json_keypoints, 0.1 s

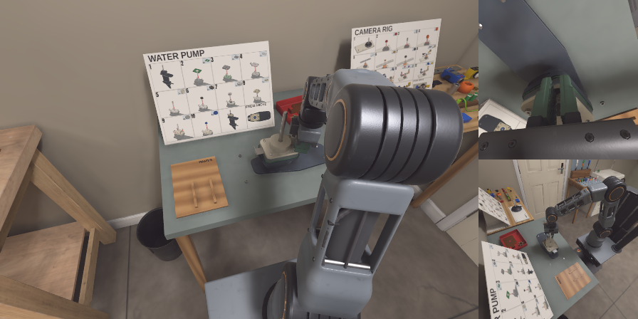R 439 -154 97, 3 2 -100, -91 41 -1, 9. Base. Head -14 49. Camera 16 147 590, 64 -16 -75, -25 -97 0
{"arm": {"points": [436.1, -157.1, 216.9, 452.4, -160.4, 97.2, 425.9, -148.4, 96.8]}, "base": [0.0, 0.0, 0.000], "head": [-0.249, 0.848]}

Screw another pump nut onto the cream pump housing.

{"arm": {"points": [430.1, -152.5, 216.8, 439.0, -157.1, 96.8, 427.6, -140.7, 97.0]}}
